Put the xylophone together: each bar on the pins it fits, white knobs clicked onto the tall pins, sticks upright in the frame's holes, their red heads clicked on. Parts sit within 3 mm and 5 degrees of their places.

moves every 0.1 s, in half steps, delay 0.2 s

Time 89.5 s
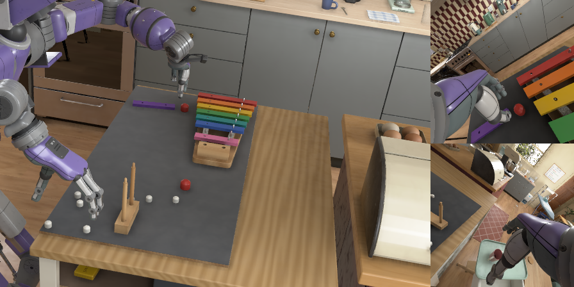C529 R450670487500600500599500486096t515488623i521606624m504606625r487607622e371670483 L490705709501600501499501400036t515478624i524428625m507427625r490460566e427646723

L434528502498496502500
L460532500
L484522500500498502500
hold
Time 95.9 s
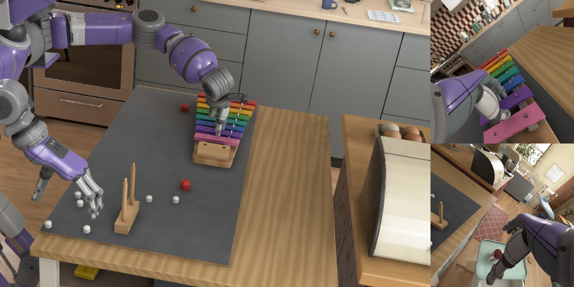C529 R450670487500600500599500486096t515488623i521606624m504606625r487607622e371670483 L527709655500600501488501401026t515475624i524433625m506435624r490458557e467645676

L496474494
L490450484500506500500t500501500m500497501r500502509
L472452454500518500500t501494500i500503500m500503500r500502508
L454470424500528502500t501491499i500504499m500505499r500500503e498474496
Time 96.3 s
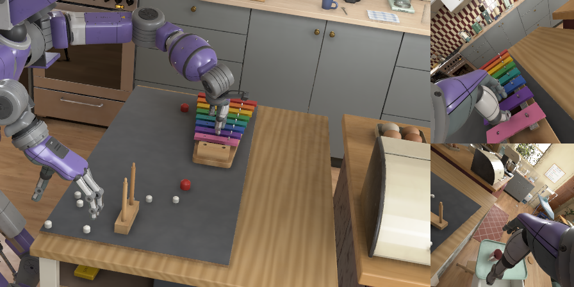C529 R450670487500600500599500486096t515488623i521606624m504606625r487607622e371670483 L526703653501600501485501401030t515477624i524433625m506431625r490459562e467642676

L444488408500534502500t500498500i500499500m500501500r500500502e500480490
L442504406500536500500e504492482
L442510406500536500500e506494474
L442512404498536502500e508492464
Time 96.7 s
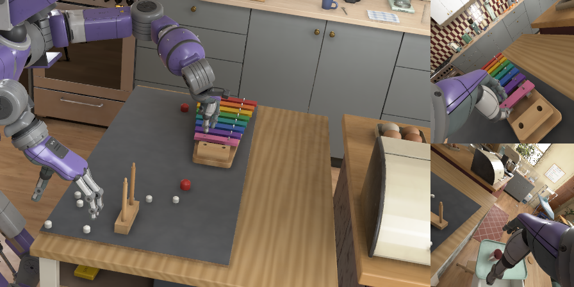C529 R450670487500600500599500486096t515488623i521606624m504606625r487607622e371670483 L515701636501600501463501407024t515473624i524433625m506433625r490460565e467638674

L442512406498536502500e508484452
L442510404500536500500e506478446
L442510406500536500500e506488444
L440514404500536502500e506500442
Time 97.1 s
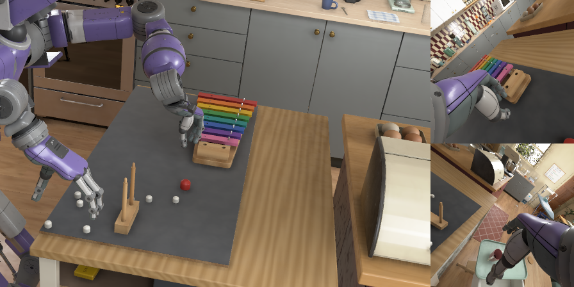C529 R450669487500600500599500486096t515488623i521606624m504606625r487607622e371670483 L503703615501600500439501420026t515474624i524433625m506433625r490460566e469635664

L442512406500536502500e504504436
L442510404500536500500
L442512406498536500500
L442512408498536502500
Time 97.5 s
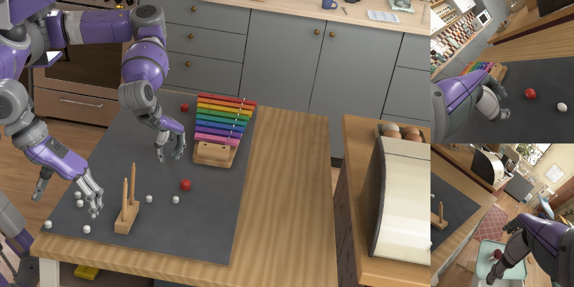C529 R450669487500600500599500486096t515488623i521606624m504606625r487607622e371670483 L490706594501600501420501440026t515474624i524433625m506433625r490460566e470635650

L442512406500536502500e490504426
L444514408500536500500e488514428
L456518428500528500500e494540452
L468520450498520500500e496544468
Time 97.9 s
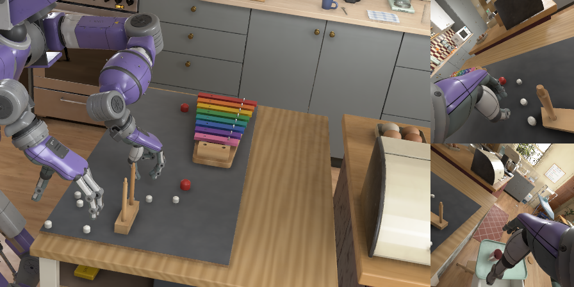C529 R450670487500600500599500486096t515488623i521606624m504606625r487607622e371670483 L477708574500600501407501464026t515474624i524433625m506433625r490460566e468638634

L484514476e498532484
L496504492e500510498
hold
hold
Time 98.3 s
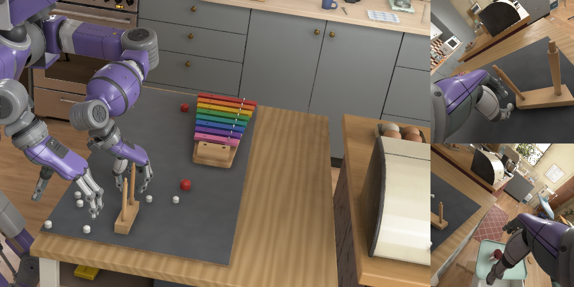C529 R450669487500600500599500486096t515488623i521606624m504606625r487607622e371670483 L473711567500600500404500472026t515474624i524433625m506433625r490460566e467644630

L502514500500500502500e502522504
L504528498t500499500i500503500m500502500e502542504
L504530498t500497500i500505500m500505500e500544502
L502524500i500505500e500532502
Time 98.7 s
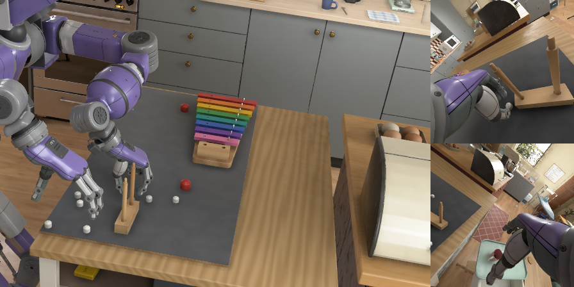C529 R450669487500600500599500486096t515488623i521606624m504606625r487607622e371670483 L473714567499600500404499472025t515473624i524433625m506433625r490460566e467649630

L500516500t500497501i500505500m500505500
Lt500497501i500505500m500505500
Lt500496500i500505500m500505500
Lt500494500i500506500m500505500
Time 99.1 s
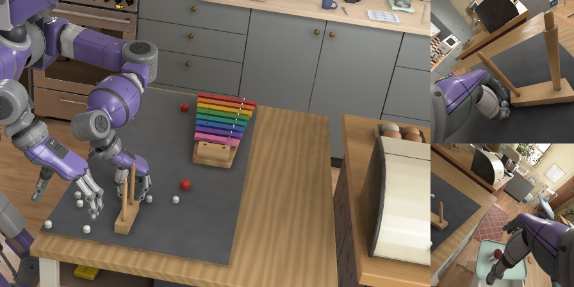C529 R450670487500600500599500486096t515488623i521606624m504606625r487607622e371671483 L473718567499600500404500472015t515470625i524440626m506440625r490460566e467653631

Lt500494500i500506500m500505500
Lt500498499i500502499m500501499
Lt500493497i499503498m500502498r500500499e500508502
L500496502t501489496i498504498m500504498r500500497e500516506
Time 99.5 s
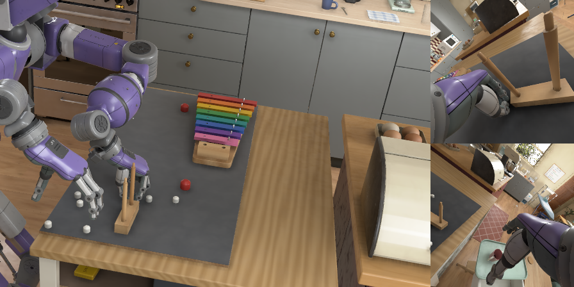C529 R450670487500600500599500486096t515488623i521606624m504606625r487607622e371671483 L473718567500600500404500472010t515468625i524444626m506443625r490460566e467653631

L502474506t501488496i499505498m500505498e502508512
L506454514i499506498m499506498r500500497e506484518
L522448540r500500497e514456546
L536454568e516446572
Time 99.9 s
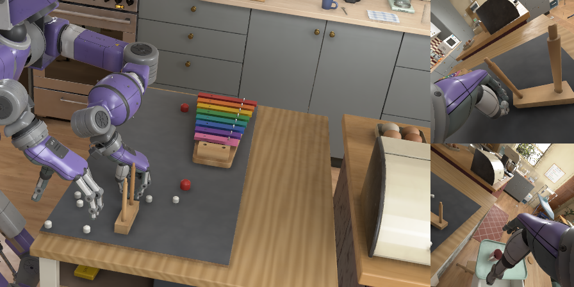C529 R450670487500600500599500486096t515488623i521606624m504606625r487607622e371670483 L474712568500600500404500472008t515466624i524444625m506443625r490460562e468653633

L544470584r500500497e512460588
L548484592e506478596
L548494592r500499497e500488600
L550496594e494492602
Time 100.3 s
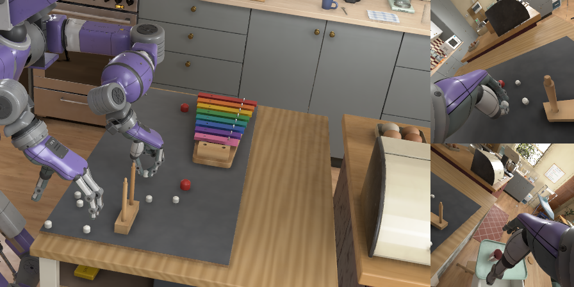C529 R450669487500600500599500486096t515488623i521606624m504606625r487607622e371670483 L483705585500600500404500472008t515466624i524444625m505443625r490460559e471645651

L550496592e488492596
L550494594r499499499e480492594
L548492594e474494590
L548496592e470496584
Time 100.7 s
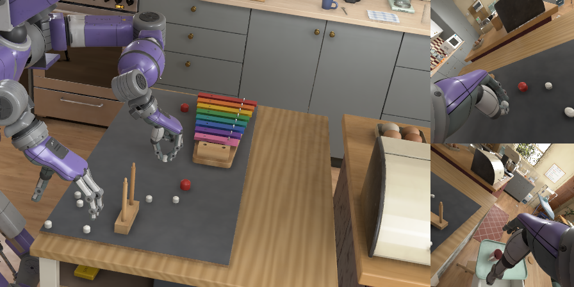C529 R450670487500600500599500486096t515488623i521606624m504606625r487607622e371671483 L494704605499600500404499472008t515466624i524444625m505443625r490458557e468643673

L548498592e466498580
L550492592e462494576
L548494592
L548496592
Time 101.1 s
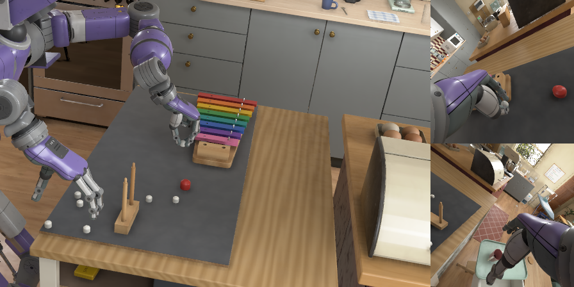C529 R450669487500600500599500486096t515488623i521606624m504606625r487607622e371670483 L504703626499600500404499472008t515466624i524444625m505443625r489458556e461642691

L548494592
L550494594e460500552
L548496592500500498500e464498542
L550494592e466502538
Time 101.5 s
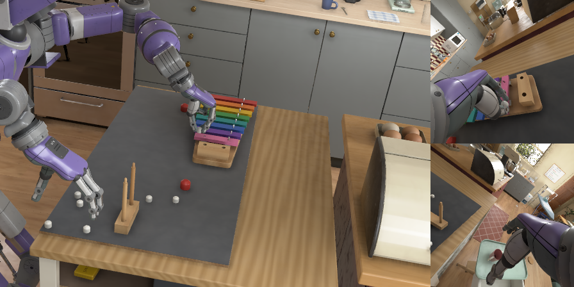C529 R450670487500600500599500486096t515488623i521606624m504606625r487607622e371671483 L516702649499600500404499472008t515466624i524444625m505443625r489458556e452643704

L548494592e472500528
L546496592
L550494592
L548498592
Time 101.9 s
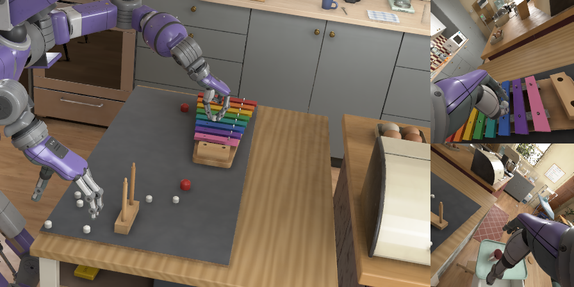C529 R450669487500600500599500486096t515488623i521606624m504606625r487607622e371670483 L527701669500600500404500472008t515466624i524444625m505443625r489458556e446643710

L550492594
L548494590i498507498m500506497r500499499
L550496594
L548498590e514500488
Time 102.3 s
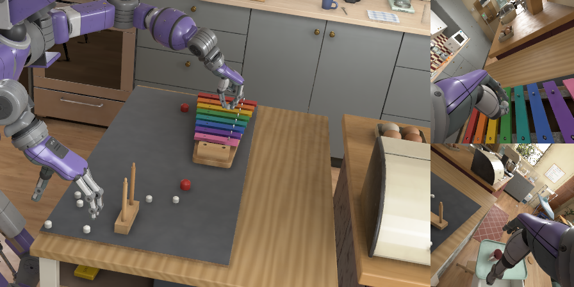C529 R450670487500600500599500486096t515488623i521606624m504606625r487607622e371670483 L537700687500600500404500472008t515466624i524444626m506443625r489457556e444645712

L540506578
L532512564
L520516536
L508516512
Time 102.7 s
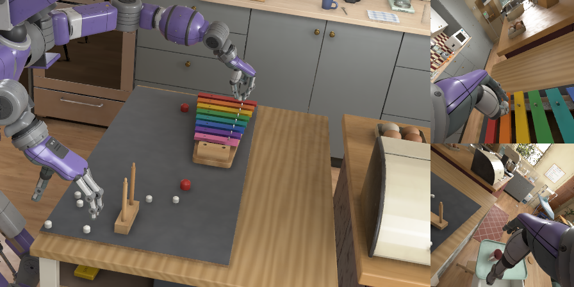C529 R450669487500600500599500486096t515488623i521606624m504606625r487607622e371671483 L545701704500600500404500472008t515466624i524444626m506444625r489457555e448646708

hold
L498504498
hold
hold
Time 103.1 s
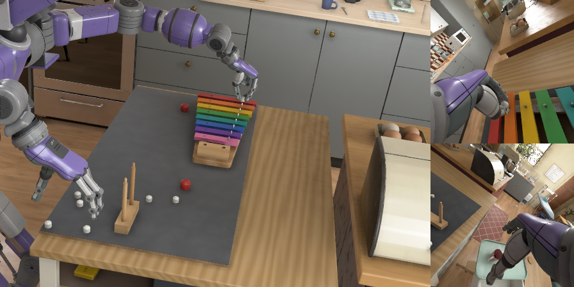C529 R450670487500600500599500486096t515488623i521606624m504606625r487607622e371670483 L546703706500600500404500472008t515466624i524444626m506444625r489457555e449647708

L500504500
L500508500
L500514500500498500500
L500518498
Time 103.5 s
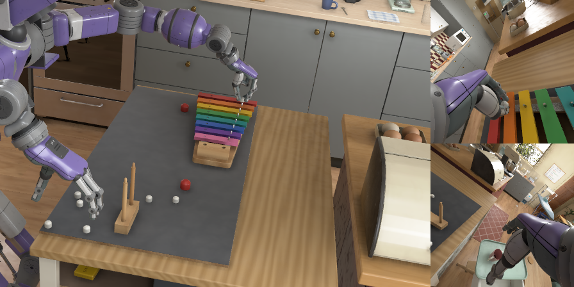C529 R450670487500600500599500486096t515488623i521606624m504606625r487607622e371670483 L546704706500600500404500472008t515466624i524444626m506444625r489457555e448647708

hold
L500506500
hold
hold
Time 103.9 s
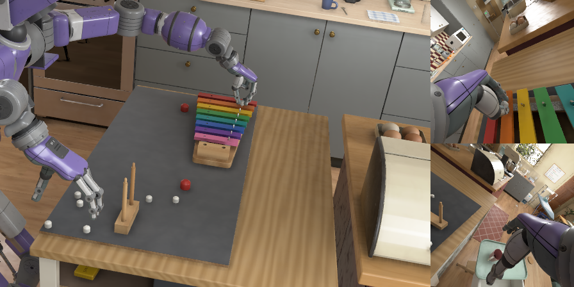C529 R450670487500600500599500486096t515488623i521606624m504606625r487607622e371671483 L547706706500600500404500471008t515466624i524444626m506444625r489457555e449648707

Lt501492498i499505498m500504498
Lt500497499i500502499m500501499
Lt500501500i500499500m500499500
Lt500501500i500499500m500499500
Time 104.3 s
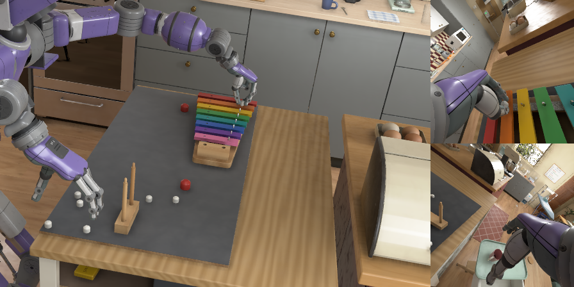C529 R450670487500600500599500486096t515488623i521606624m504606625r487607622e371671483 L547706706500600500404500471009t515467624i524444626m506443625r489457555e449648707

Lt500502500i499498500m500498500
Lt500502500i500498500m500498500
Lt500502500i500497500m500497500
Lt500501500r500500501
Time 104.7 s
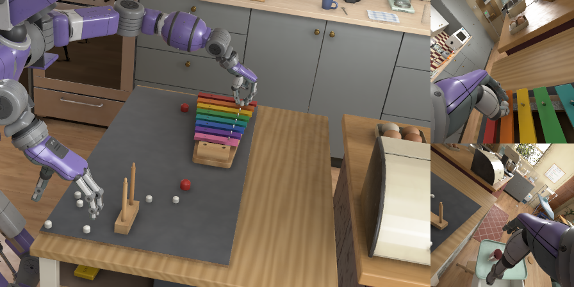C529 R450670487500600500599500486096t515488623i521606624m504606625r487607622e371671483 L546706705500600500404500471013t515469624i524441626m506441625r489457555e449648707

L500498500t500499500i500496500m500498500r500502505
L500494500m500498500r500501505
L500490500t500497500i500505499m501502500r501502509
L498488500t500495500m501504500
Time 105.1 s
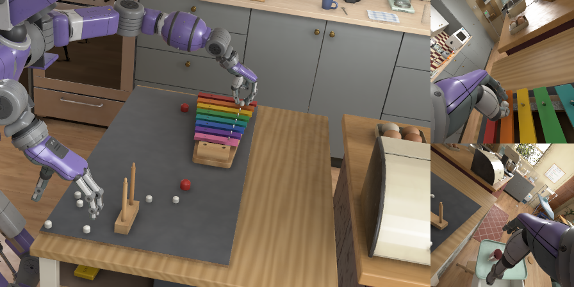C529 R450670487500600500599500486096t515488623i521606624m504606625r487607622e371671483 L546706706500600500404500471017t515469624i524437626m506438625r489458559e449648707

L494488500i500506500m500504500
Lt500496500i500504500m500505500
Lt500496500i500504500m500505500
L500502500t500496500i500505500m500505500
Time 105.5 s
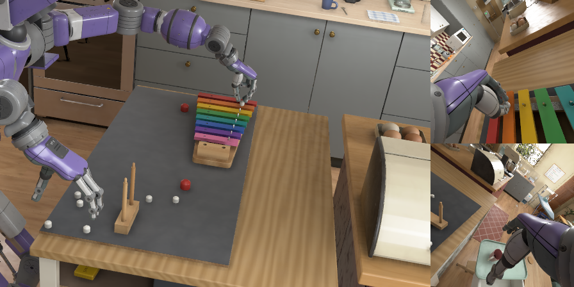C529 R450670487500600500599500486096t515488623i521606624m504606625r487607622e371670483 L546704706500600500404500471006t515464624i524444625m506443625r490460566e448647708

L500506498t500496500m500505500
L500514500t500496500m500504500
L498524500m500501500
L498528500t501494497i498505498m500501499r500500499
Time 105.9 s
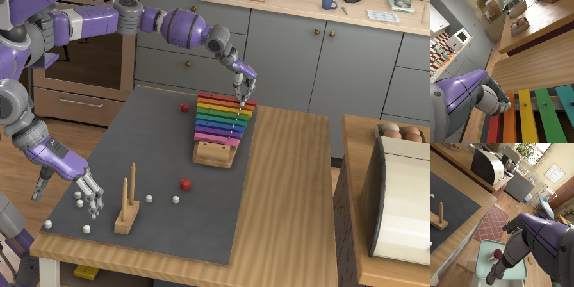C529 R450669487500600500599500486096t515488623i521606624m504606625r487607622e371670483 L546704706501600500404501471000t515460624i524448626m506450624r490460566e448648708

L498532500m500499500r500500498
L498532500
Lt501494498
hold
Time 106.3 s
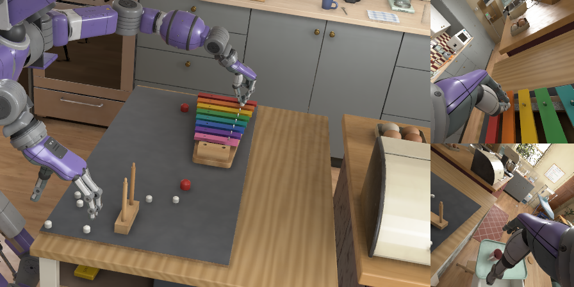C529 R450670487500600500599500486096t515488623i521606624m504606625r487607622e371671483 L546705706502600500404502471000t515460623i524448626m506452622r490460564e448648708

hold
L498502500
L496476496e502480500
L494458482r500500499
L488450464t500495499
L476468436500498500500t500500499i500499500m500497500
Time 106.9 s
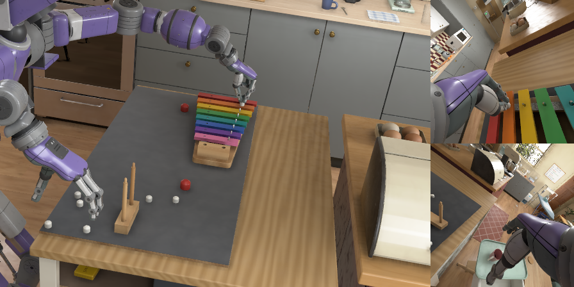C529 R451670487500600500599500486096t515488623i521606624m504606625r487607622e371670483 L545700704500600500404500471000t515458623i523449625m506449624r490460564e447645709

L470488410500496500500t500509501i501490501m500489501r500500502
L466502398500494502500t500515501i501485501m500485501r500500503
L466506394t500514501i500486500m500488501e512492488
L464508394500496500500e518490482
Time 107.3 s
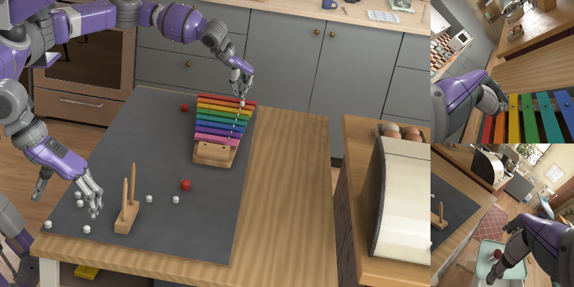C529 R450669487500600500599500486096t515488623i521606624m504606625r487607622e371670483 L540696689501600500405501469005t515463623i524444626m506442625r490460564e446643709

L464508398500494500500e518494480
L466508398m500499500e526498472
L466510394498496502500e532492462
L464512396500494502500
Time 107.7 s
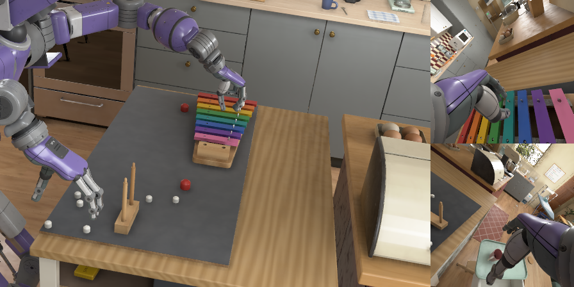C529 R450669487500600500599500486096t515488623i521606624m504606625r487607622e371670483 L532697667501600500406501466026t515474624i524433625m506433625r490460566e451642705

L464508396
L464512396500496502500
L466508394498496500500e540498434
L466508396500496500500e538496428
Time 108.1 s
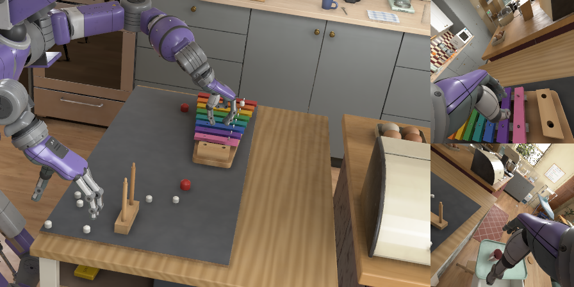C529 R450670487500600500599500486096t515488623i521606624m504606625r487607622e371670483 L524700644500600501407500463026t515474624i524433625m506433625r490460566e459641694

L464508396500496500500e536500422
L464508394500496500500e532504420
L466510398500496502500e528506414
L466510398500494502500e524508408
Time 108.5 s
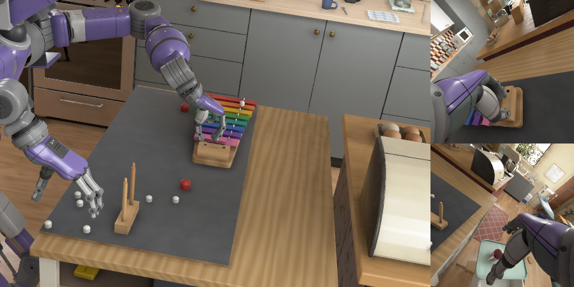C529 R450670487500600500599500486096t515488623i521606624m504606625r487607622e371670483 L516702618501600500409501459026t515474624i524433625m506433625r490460566e466641677

L464508394e518506404
L464510396500496500500e510506406
L466508396498496498500e504510402
L466516398500496500500e498518398
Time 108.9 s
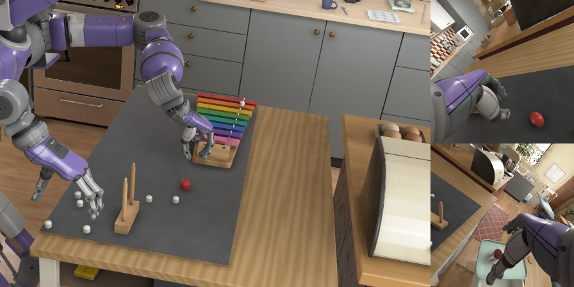C529 R450669487500600500599500486096t515488623i521606624m504606625r487607622e371670483 L509703598500600501410500456026t515474624i524433625m506433625r490460566e470642656

L468520404500496500500e492520402
L474528430e490522428
L484534456498498500500e490520454
L494524480e494512478
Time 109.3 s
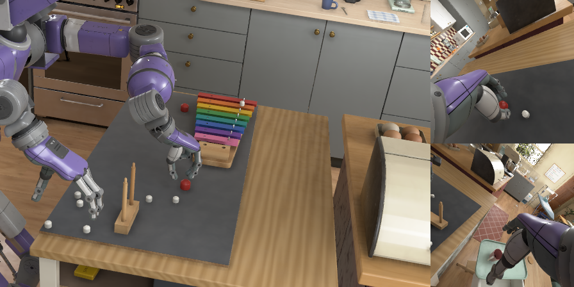C529 R450670487500600500599500486096t515488623i521606624m504606625r487607622e371670483 L502707576500600501411500454026t515474624i524433625m506433625r490460566e469647637

Le500506494
hold
hold
hold
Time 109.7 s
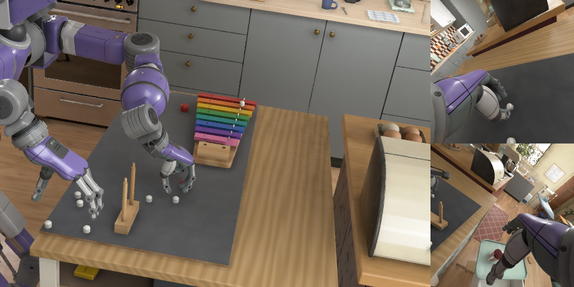C529 R450670487500600500599500486096t515488623i521606624m504606625r487607622e371671483 L500711572500600500412500453026t515474624i524433625m506433625r490460566e468649634

hold
L502516500
L502530498t500498500i500503500m500503500
L502532498t500496500i500505500m500505500
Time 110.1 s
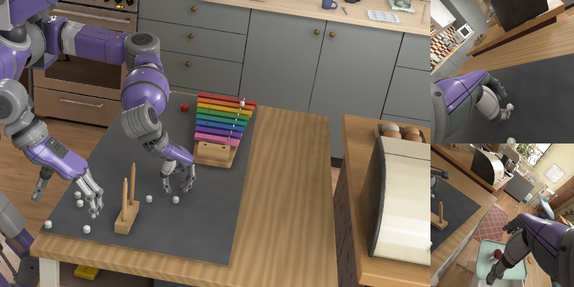C529 R450669487500600500599500486096t515488623i521606624m504606625r487607622e371671483 L501712572500600500412500453026t515474624i524433625m506433625r490460566e468649634

L500526500i500505500m500505500
L500514500t500496500i500506500m500505500e498518500
L500506500i500506500m500505500
Lt500497501i500506500m500505500
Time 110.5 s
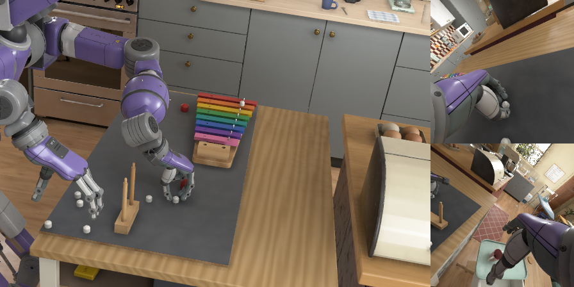C529 R450669487500600500599500486096t515488623i521606624m504606625r487607622e371670483 L501718572500600500412500453016t515470624i524439626m506438625r490460566e468653633

Lt500497501i500506500m500505500
Lt500501500i500506500m500505500
Lt500496499i500502499m500501499
L500496500t501490497i499502498m500502498r500500498
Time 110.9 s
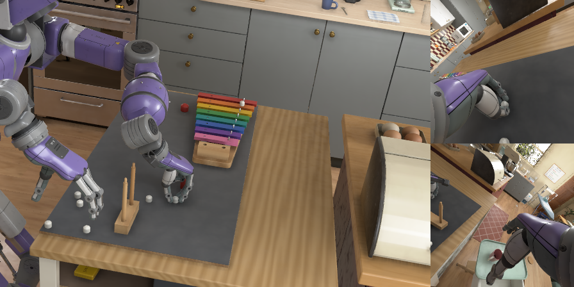C529 R450670487500600500599500486096t515488623i521606624m504606625r487607622e371670483 L501718572500600500412500453010t515469625i524444626m506443626r490460566e468654633

L500474502t501486496i499503498m500503498r500500497
L502448506t501490497m500503498
L510430526t500492498m500504498r500500497
L516426548r500500497e510452550
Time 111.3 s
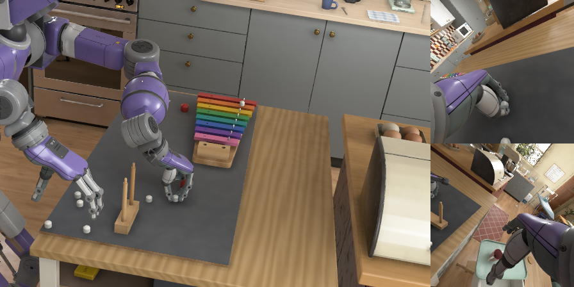C529 R450670487500600500599500486096t515488623i521606624m504606625r487607622e371670483 L501714572500600500412500453008t515467624i524444626m506443625r490460564e468651635

L524446572502500500500
L530472590t501492498r500500497
L532488596
L532496598t501491497m499505498r500499497e498492588
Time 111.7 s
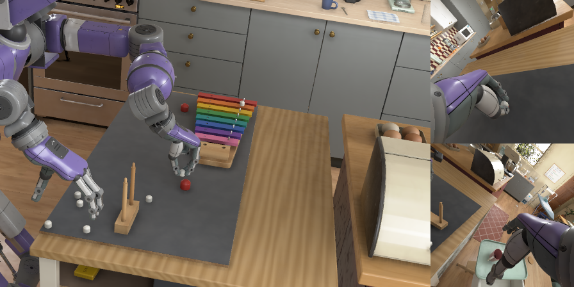C529 R450670487500600500599500486096t515488623i521606624m504606625r487607622e371670483 L505701585500600500412500453009t515467624i524444626m507443625r490460561e470644649

L532500598t502490497i498505498e492492586
L532498598t501491497e486494586
L532498598t501490497m500505498r499499499e482498582
L532502598t501493498i499504498m500504498e478498578
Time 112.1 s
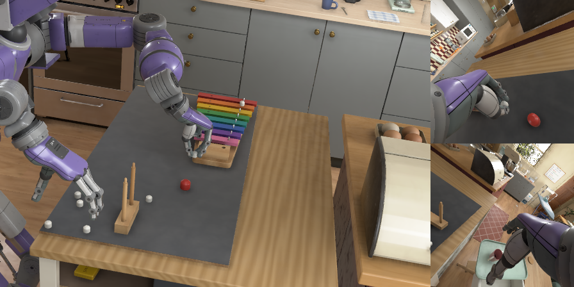C529 R450669487500600500599500486096t515488623i521606624m504606625r487607622e371670483 L512700606500600500412500453008t515467624i524444625m506443625r490459557e469642669

L534500598r500499499e474496574
L532498598
L532500600
L532498600
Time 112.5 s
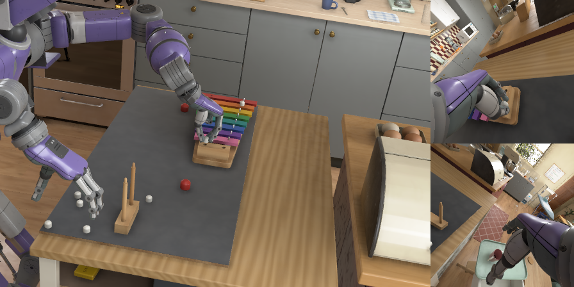C529 R450670487500600500599500486096t515488623i521606624m504606625r487607622e371671483 L520700631500600500412500453008t516467624i523444625m506443625r490457556e463642686

L534498600
L532498598e468498548
L532498600e468496544
L534498600e470504540
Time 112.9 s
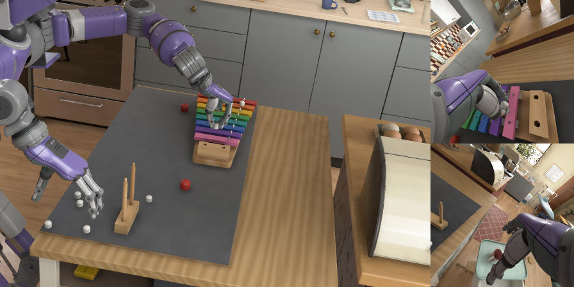C529 R450670487500600500599500486096t515488623i521606624m504606625r487607622e371670483 L526699650500600500412500453008t516467624i523444625m506443625r490457556e456643698

L534500600t500491498e472504534
L532498598
L532498596
L532502598t500490497i499505499
